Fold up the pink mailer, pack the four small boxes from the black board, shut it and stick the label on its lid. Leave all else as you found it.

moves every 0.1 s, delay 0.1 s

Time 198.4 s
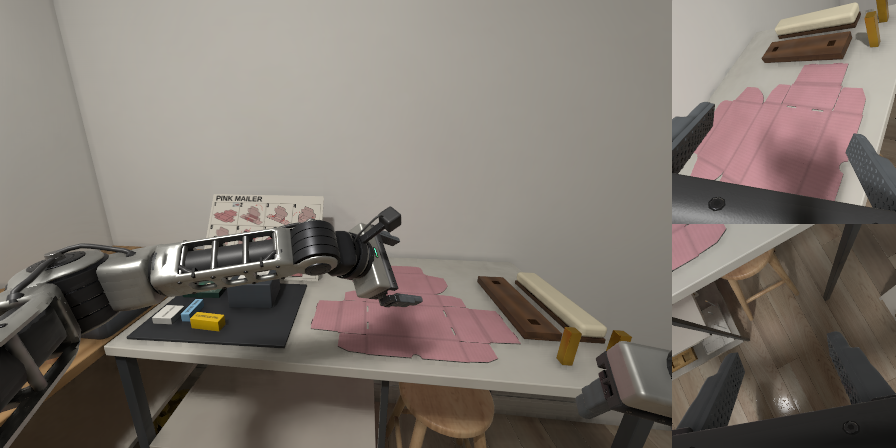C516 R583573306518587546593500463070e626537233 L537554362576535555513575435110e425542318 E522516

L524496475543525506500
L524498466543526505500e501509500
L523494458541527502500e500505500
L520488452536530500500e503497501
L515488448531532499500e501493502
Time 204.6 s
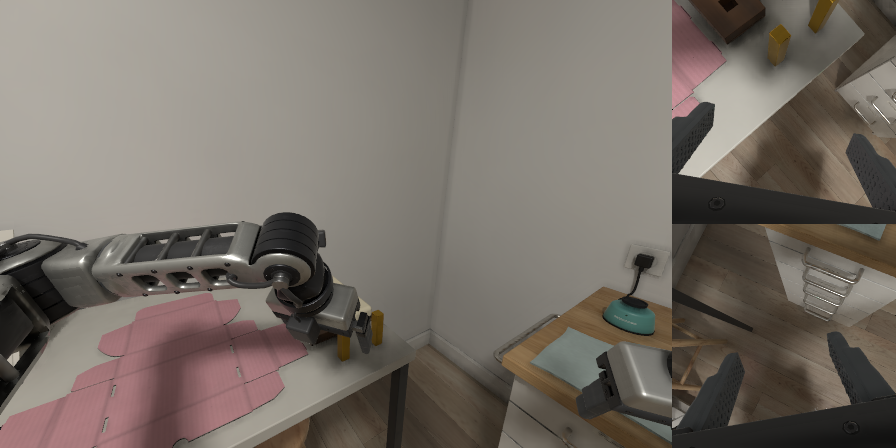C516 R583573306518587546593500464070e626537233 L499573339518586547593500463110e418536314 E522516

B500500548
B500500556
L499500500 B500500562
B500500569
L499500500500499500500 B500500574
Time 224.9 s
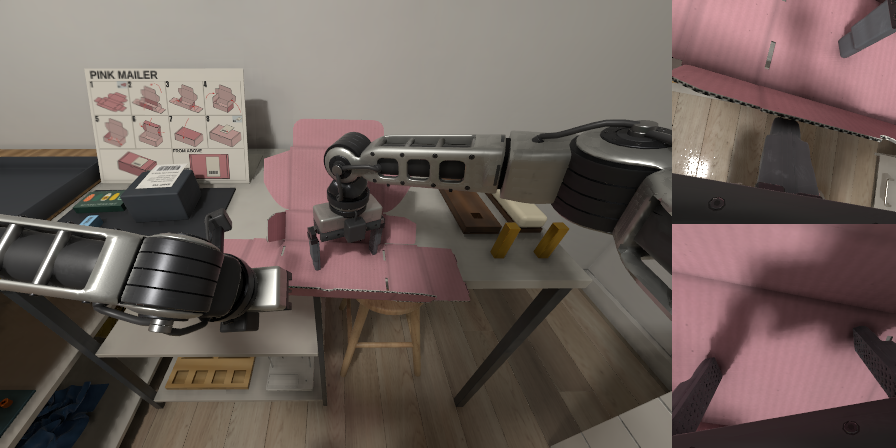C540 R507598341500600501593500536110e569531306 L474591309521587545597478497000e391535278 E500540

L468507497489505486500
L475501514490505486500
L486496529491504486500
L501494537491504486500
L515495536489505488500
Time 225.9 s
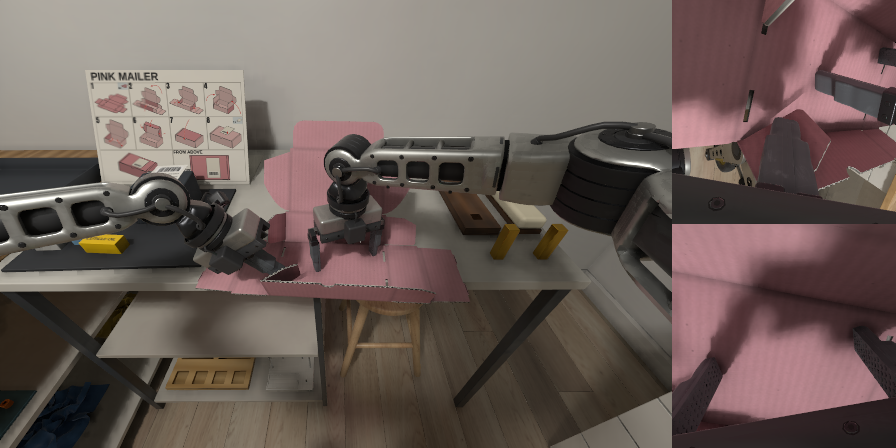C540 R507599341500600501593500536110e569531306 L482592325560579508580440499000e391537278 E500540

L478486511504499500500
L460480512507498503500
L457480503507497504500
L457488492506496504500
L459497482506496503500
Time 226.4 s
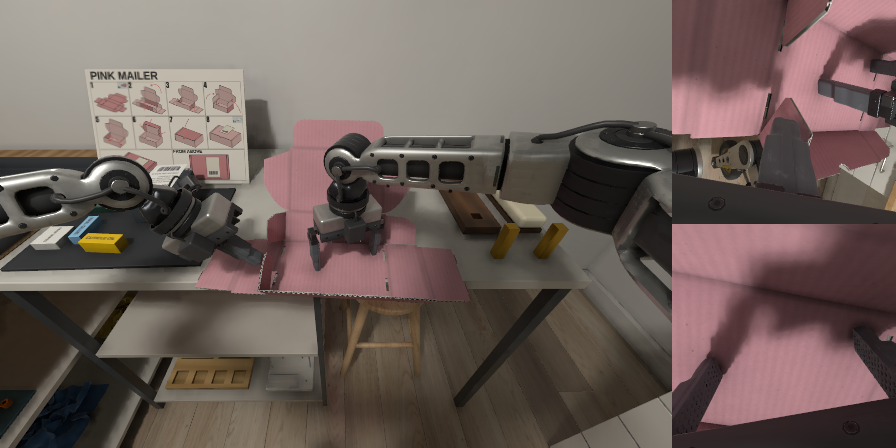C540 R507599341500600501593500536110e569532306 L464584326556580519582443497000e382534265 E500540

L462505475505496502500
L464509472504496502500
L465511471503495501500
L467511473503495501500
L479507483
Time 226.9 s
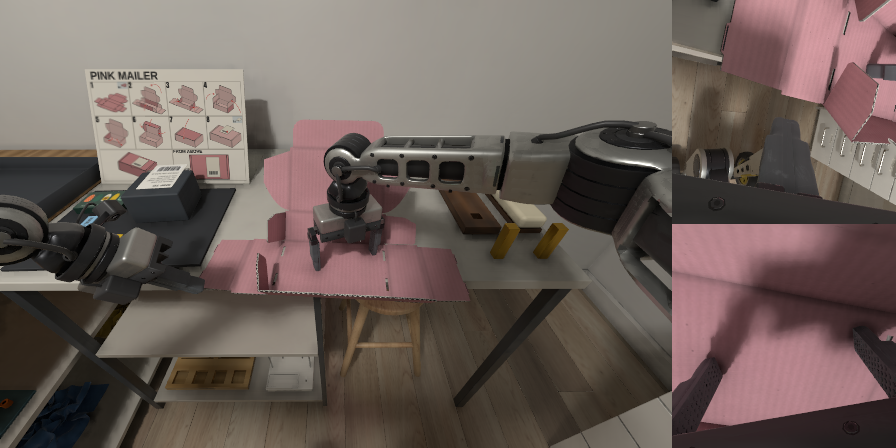C540 R507599341500600501593500536110e569532306 L445588311552580531584446499000e373533238 E500540

hold
hold
hold
L502499514505499506500
L505497527510498512500
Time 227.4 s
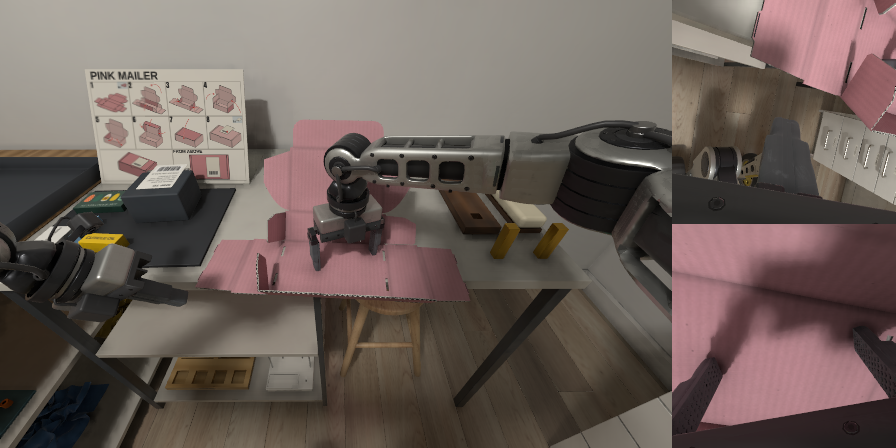C540 R507599341500600501593500536110e569532306 L443588312549581533586449499000e373533237 E500540

L507496533512497514500
L506495533513497514500
L506495533513497515500e508499534
L506495533512497515500e511498536
L506495533512497514500
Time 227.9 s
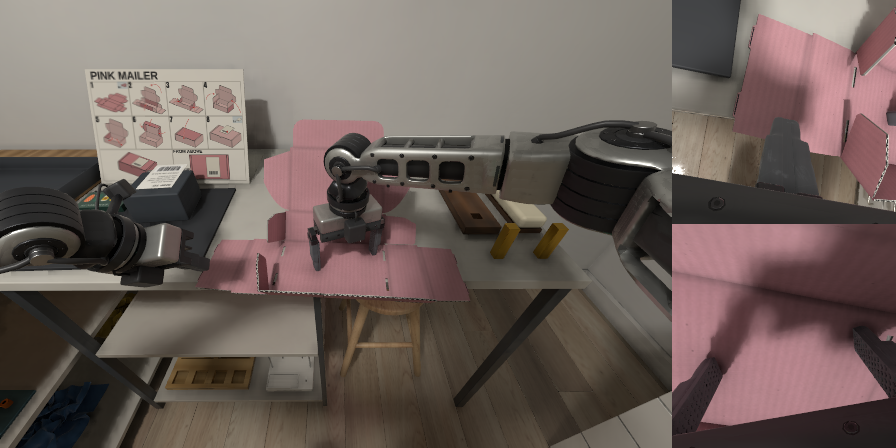C540 R507598341500600501593500536110e569531306 L446585329525581554596474494000e377533255 E500540

L505495532513497514500
L505494530513497514500
L505496530512498513500
L505505537508499509500
L504515543504499505500
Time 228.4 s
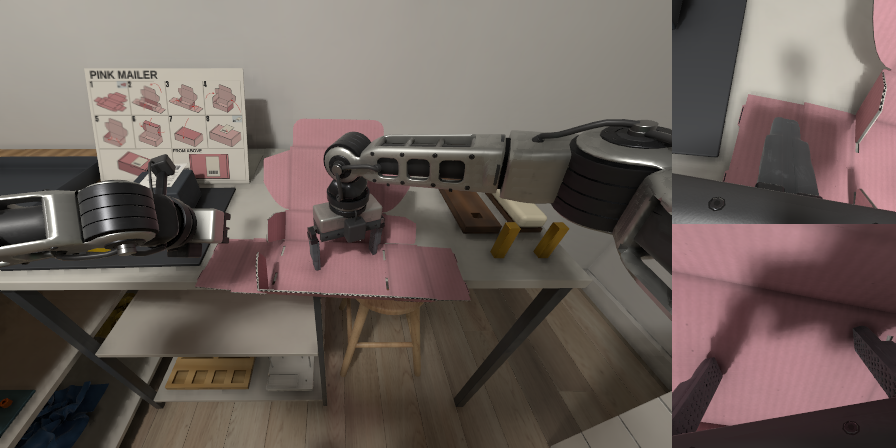C540 R507598341500600501593500536110e569531306 L449584347504571570600498495000e386535271 E500540

L503524540
L502529531
L501529516
L500524503
R501506498 L499514494
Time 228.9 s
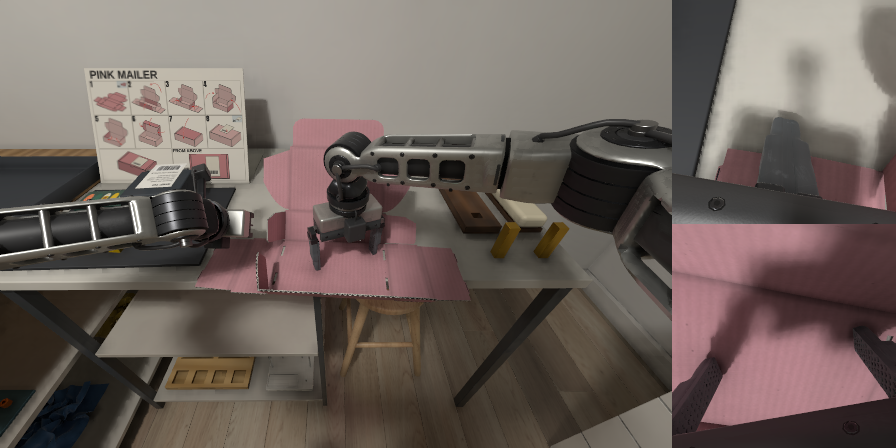C540 R507598341500600501593500536110e569531306 L450597359503571571600500496000e392541279 E500540

R501503498 L499506491e496498496
R501502498 L499503488
L499503487
L499503487
L499500487
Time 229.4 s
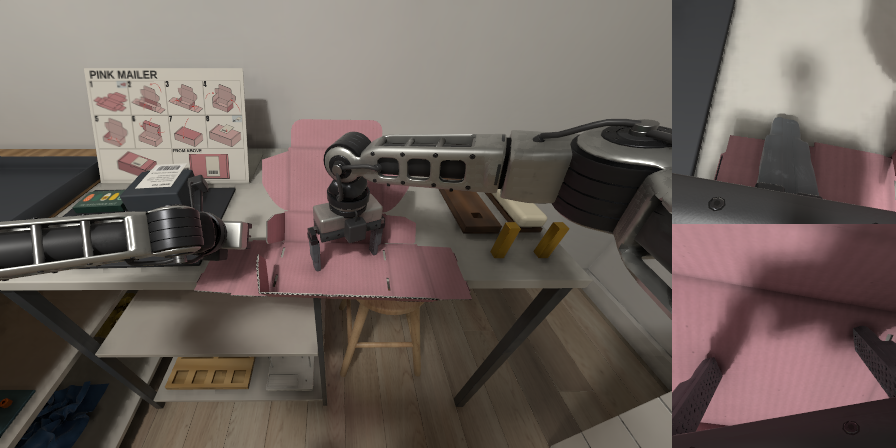C540 R507598340500600500593500536110e569531305 L450597354503570571600500496000e390540276 E500540

R500506500 L498483487
R500508501 L497467487497500498500
R500509500 L497473484494501493500
L497491477489503489500
L495501470487503486500
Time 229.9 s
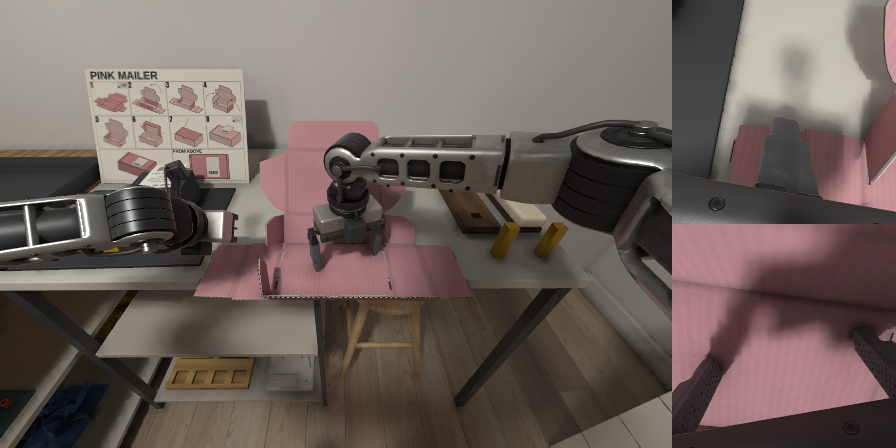C540 R507598340500600500593500536110e569531306 L448588345511575565599491495000e384535269 E500540

L494502464487503485500
L493502461487503485500
L494502461487503486500
L494502461487503486500
L493501460487503485500
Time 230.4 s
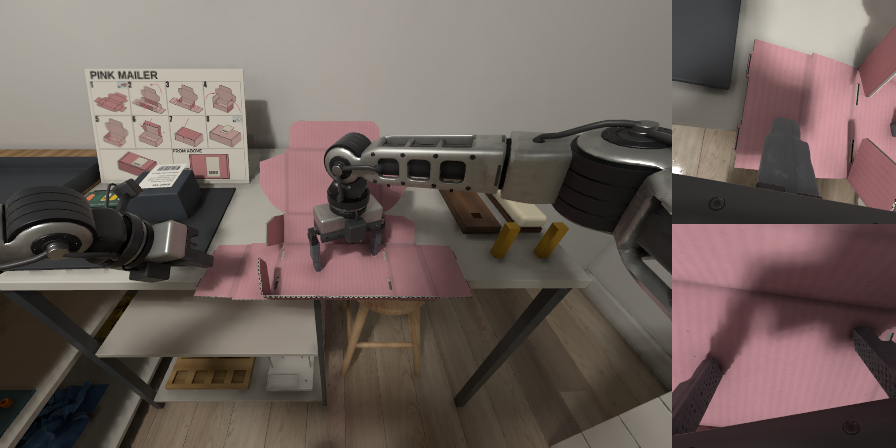C540 R507598340500600500593500536110e569531306 L445588325535582545593463495000e375534249 E500540

L493501460487503485500
L494501464488502486500
L497500478492502492500
L499500492497501497500
hold
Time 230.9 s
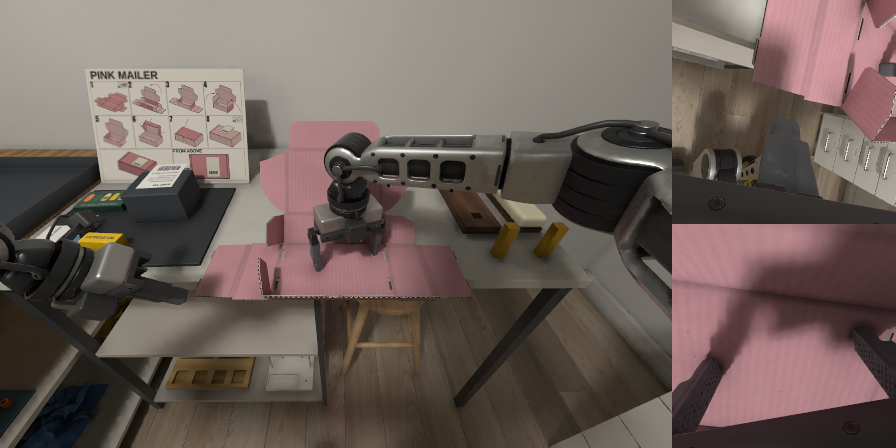C540 R507598340500600500593500536110e569531306 L443587310552580532584446499000e373533235 E500540

L500502501499500500500
hold
L499504501
L496517500500499498500
L494532500501499496500
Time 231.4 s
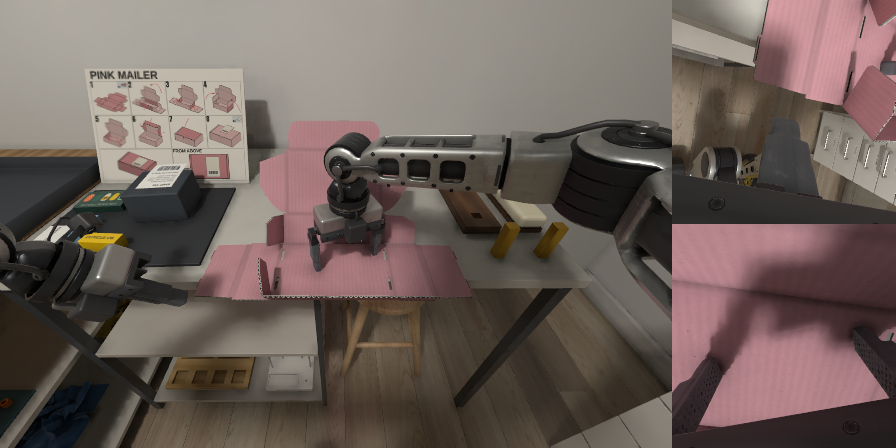C540 R507598340500600500593500536110e569531306 L442591310552579531583445500000e373533235 E500540

L493536501501499496500
L494531503501498496500
L497523511
L499517520501500498500
L501509527501500498500
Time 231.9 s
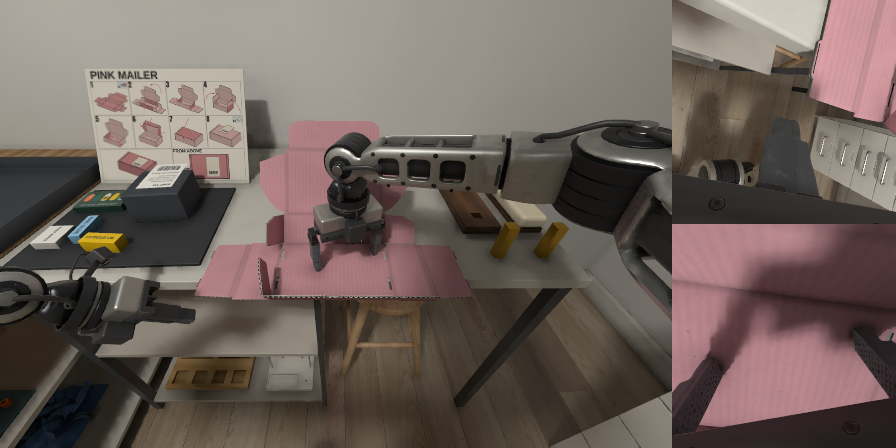C540 R507598340500600500593500536110e569531306 L440605314557575534580440500000e374536239 E500540

L502502528e504502524
L505489519501500499500
L507477507501500498500
L510470501499501496500
L513467501497502494500
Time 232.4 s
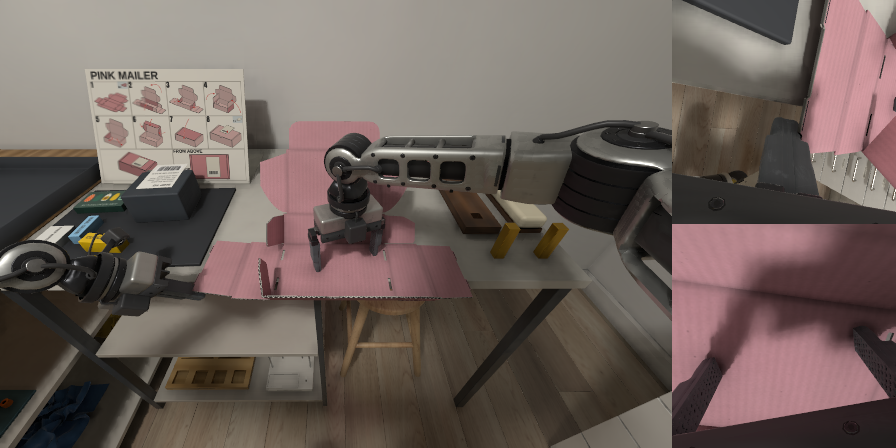C540 R507599340500600500593500536110e569531306 L442598322560572534577437500000e375535244 E500540

L516462502495504491500
L519458503493505490500
L523461504491505490500
R501509500 L526467504489505491500
L532472504489506493500
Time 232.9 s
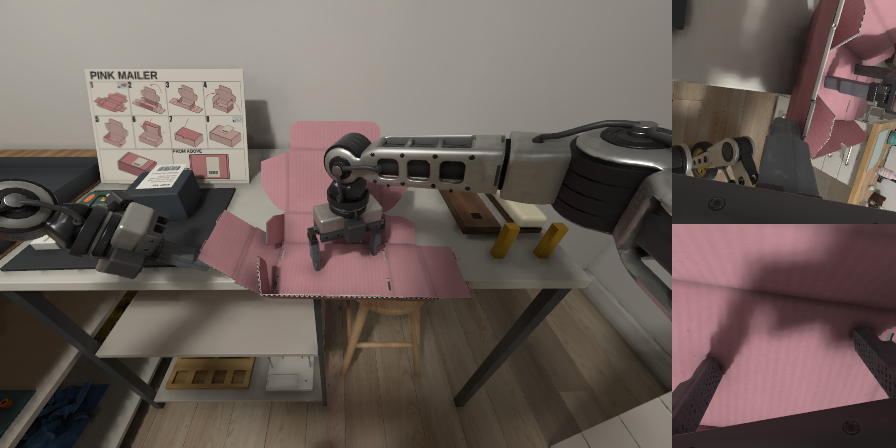C540 R507598341500600500594500535110e569531306 L453579323573565519566425504000e376534251 E500540

L537477503489506496500e512494534
L540485503490505498500e515493536
L539489504491504500500
L526481505496505506500
L512471508501506512500
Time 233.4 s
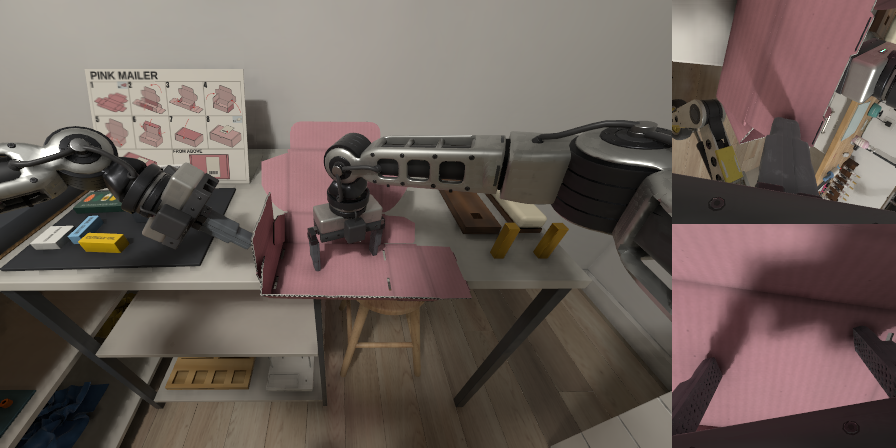C540 R507598341500600500594500535110e569531306 L471568325574567501567426509000e384530269 E500540

L505478508503507515500
R501505499 L503493508503507516500
R501486499 L503502510503508516500
R504464499500500501460 L504504511503508515540
R510455498500505504460 L507504511503508515540e524483521
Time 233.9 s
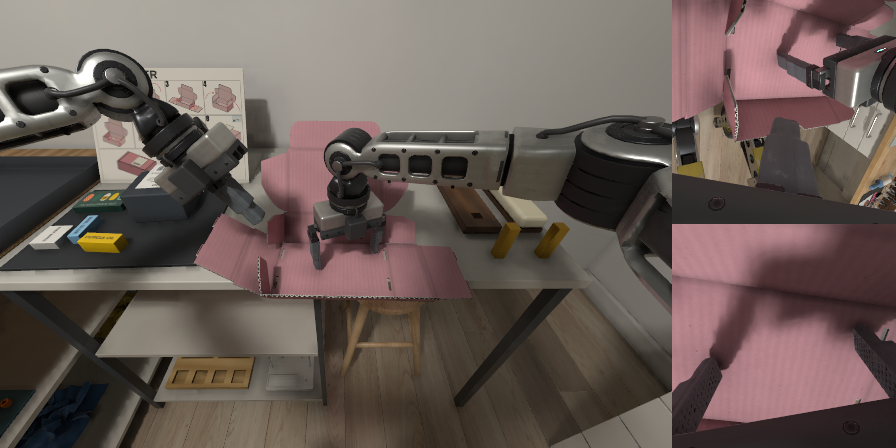C540 R507591340499600500594501535110e570528305 L474563329552585497585448495012e394521280 E500540

R519464496499510507460 L508505512504507516540
R527472496498513510460 L509507513504507516540
R531476495498514512460 L511509512503508516540
R532481497498514513460 L516515511503508516531
R533488501497513513465 L523520510504508516500
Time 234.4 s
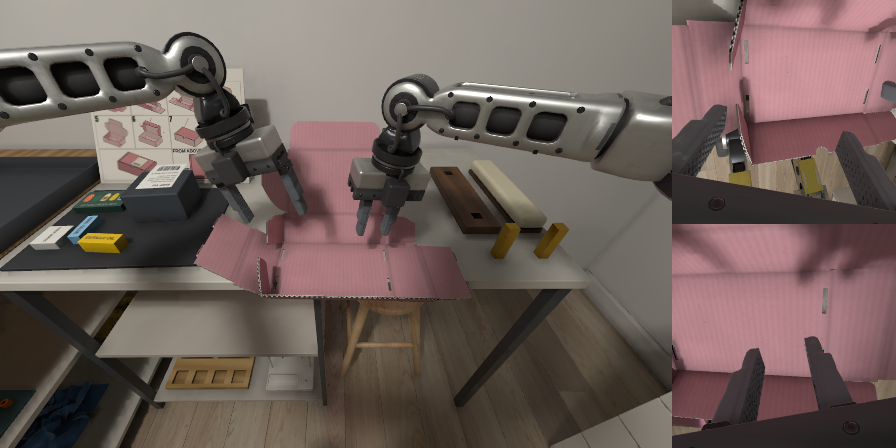C540 R521576338481598500597519513026e592524298 L479568336525597496595475479110e410515292 E500540

R531497504496512514500 L529527510504507515500
R530503506496511515500e532510479 L533531509503507514500
R530505508495511515500e528511479 L528537507502506512500
R530505510495511515500 L519542504502504508500e533514511
R528505510496511515500 L509543502e518515507
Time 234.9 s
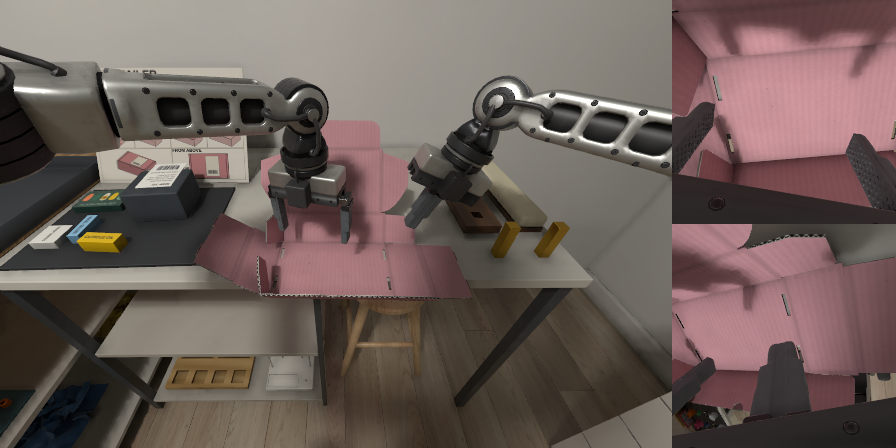C540 R538576342455589499589545490000e608529287 L493585340501600499595499468110e433518301 E500540

R526505511496511514500 L503541501501501501500e507518504
R524510520496510513500 L500534500
R522515532496508511500 L500523500
R515520537496506510500 L500512500
R508524535496505510500
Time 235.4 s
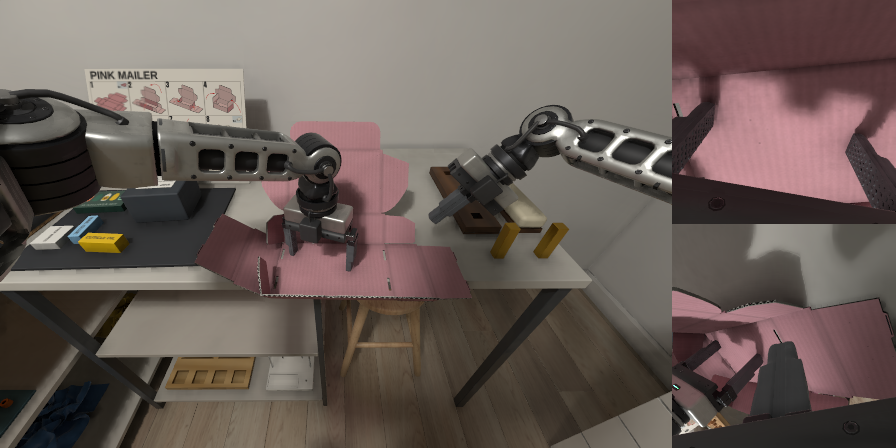C540 R550582355435576501573562472000e609538287 L494599341500600500594500467110e436525303 E500540

R502530527497504508500
R498531517498502506500
R497520509500501504500
R498508504
hold
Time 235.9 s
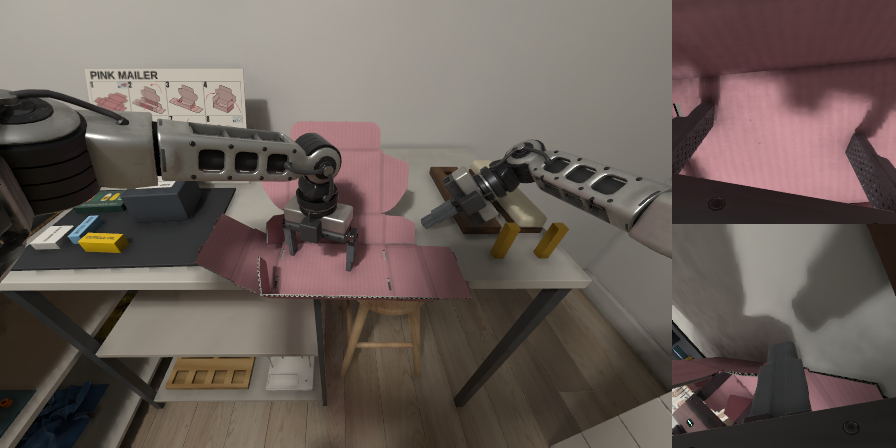C540 R550593363428569502565569468000e601546292 L494599340500600500594500467110e436525303 E500540

L500510500
hold
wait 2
R501501502
hold
R500501502
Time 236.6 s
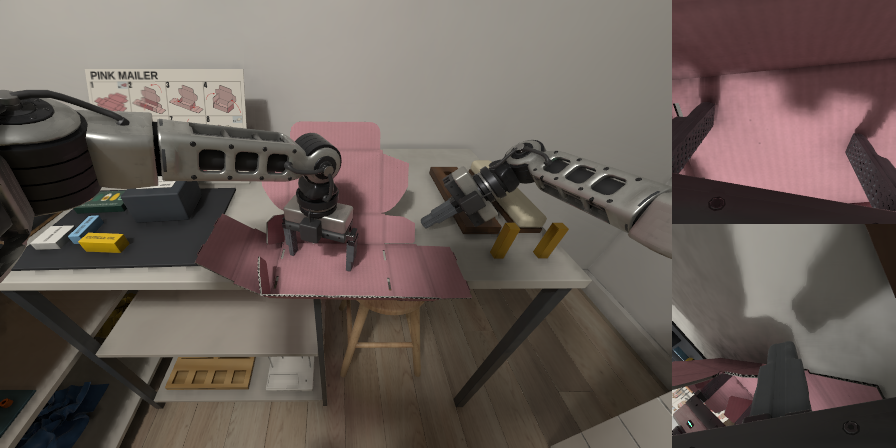C540 R550593363428569502565569468000e601545292 L494599341500600500594500467110e436525303 E500540

hold
hold
R483501499502500500500
R468500494503500500500
R474495482503500499500
R488490470502501498500
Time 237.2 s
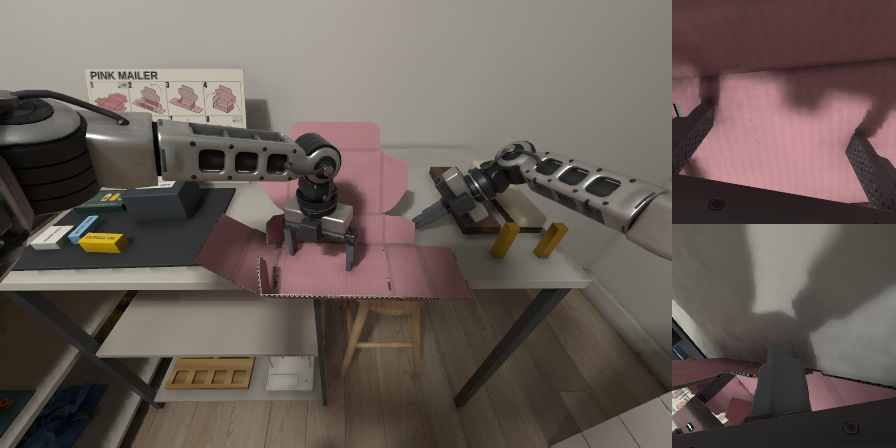C540 R541593361428570504566569470000e604545290 L494599340500600500594500467110e436525303 E500540

R488489465503501498500
R479491468503501497500
R468494479504501496500
R463499490505502495500e495490507
R461506502507503496500e486493515
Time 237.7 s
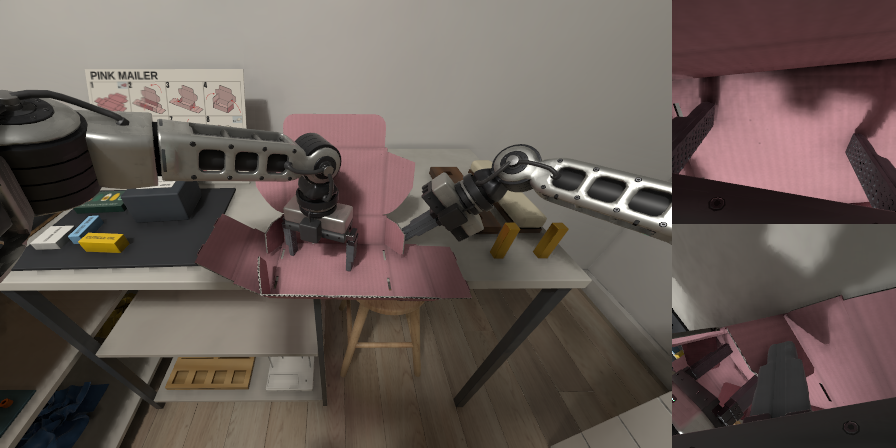C540 R530588347433573512569567473000e611540285 L494599341500600500594500467110e436525303 E500540

R467510509508502497500
R491504497508496497500
R517493481507490495500
R532487474508490492500
R533485474508493489500
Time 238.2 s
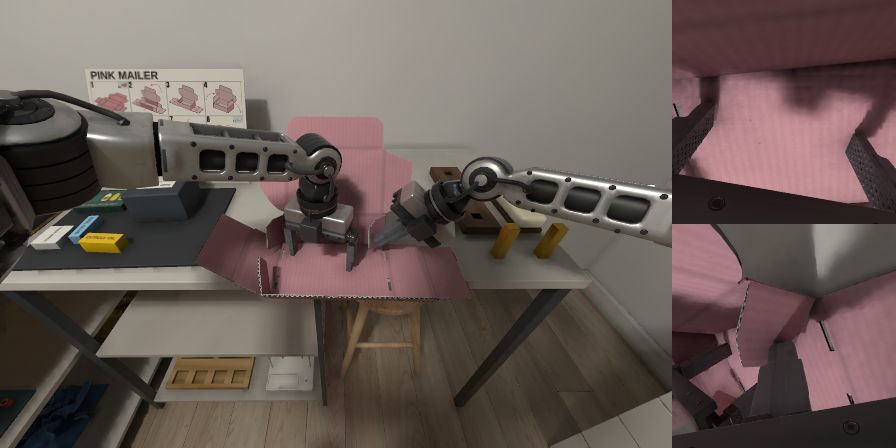C540 R526588342438576519576564487000e613537282 L494599341500600500594500467110e436525303 E500540

R532485474508497488500
R531486473507498488500
R528488469507498488500
R523491466506498489500
R517496463504498489500
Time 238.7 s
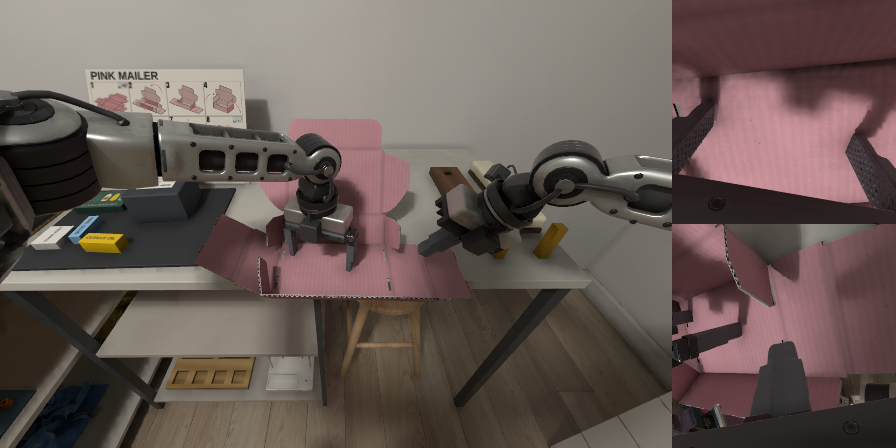C540 R541580327454584528588548501000e625531266 L494599341500600500594500467110e436525303 E500540

R512503461502499489500
R503512462499499491500
R495522468497500493500
R486530487501501497500e495506513
R481531507506501503500e492509516
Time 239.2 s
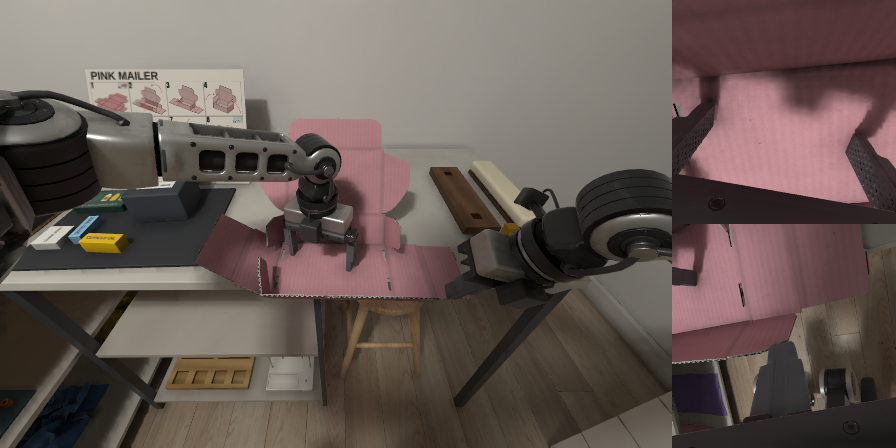C540 R544586308468590530594533503000e627533263 L494599341500600500594500467110e436525303 E500540

R488520523503499509500
R497506534497497512500
R495497539492496513500
R485495538490496512500
R473497531489496511500
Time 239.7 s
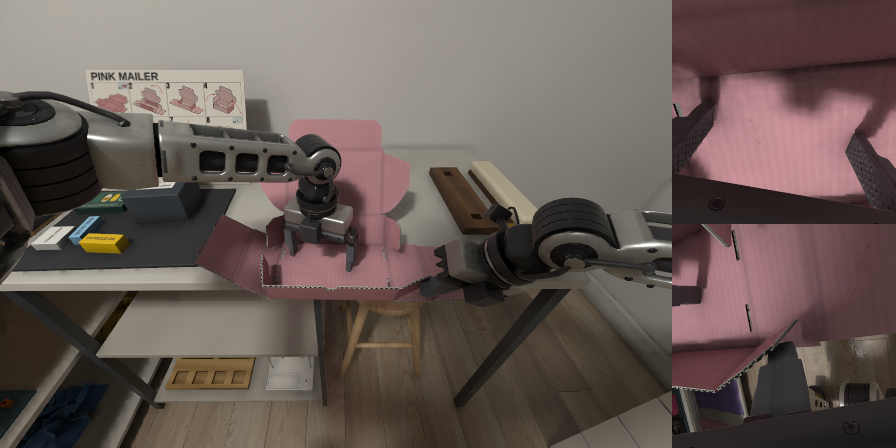C540 R538592322451584525587549504000e622535270 L494599341500600500594500467110e436525303 E500540

R465500521489496509500
R460505505491496507500e478505529
R464506494493498506500
R492497500498500503500
R523486512504501500500
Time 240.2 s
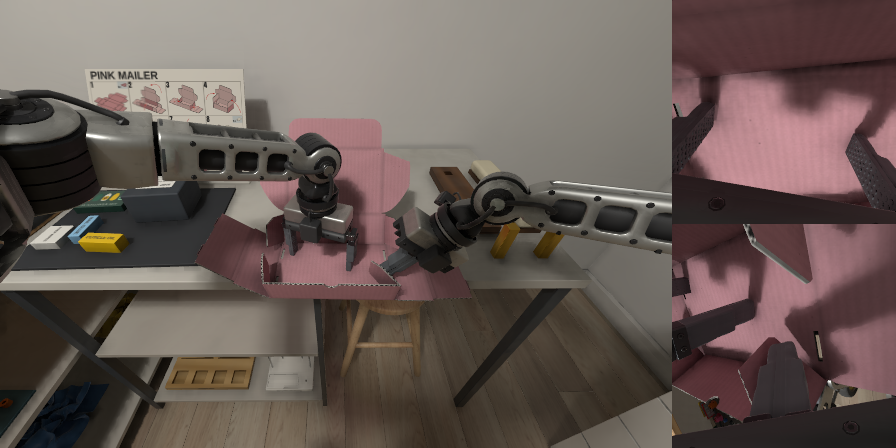C540 R520592326439579508579561500000e614537282 L494598341500600500594500467110e436525303 E500540

R540480512507502497500
R543481503507503495500
R542488491507504496500
R541497482506504497500
R538505475504505498500
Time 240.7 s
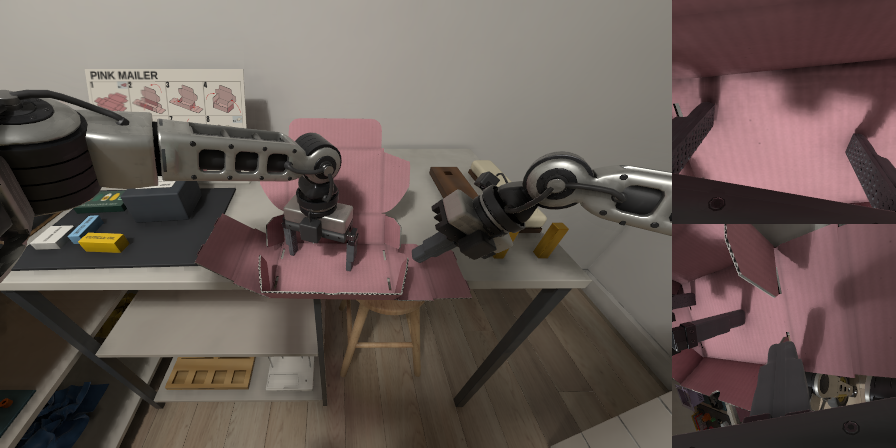C540 R541583327444580521582556503000e626534265 L494598341500600500594500467110e436525303 E500540

R536510472503505498500
R535512470503504499500
R532511472504504499500
R519507483
R506503495
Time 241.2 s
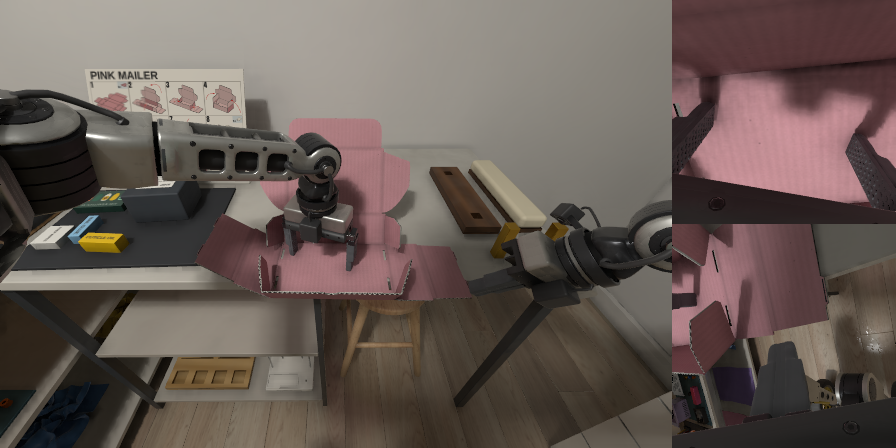C540 R559588312449580532584554501000e633533240 L494598341500600500594500467110e436525303 E500540

hold
hold
R503517500500501502500
R505533498500501504500
R506537498501501504500
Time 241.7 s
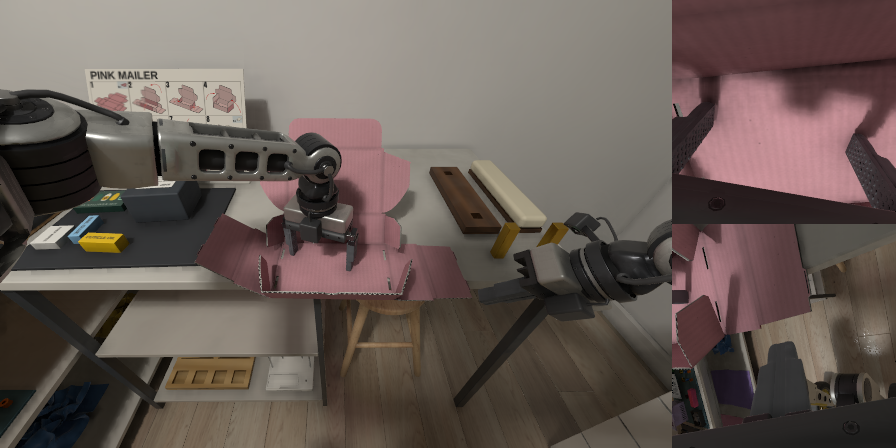C540 R560592312447579532583556500000e633533239 L494598341500600500594500467110e436525303 E500540

R505531501501500504500
R503524509501500503500
R501517519
R499510527500500501500
R498502529501500502500
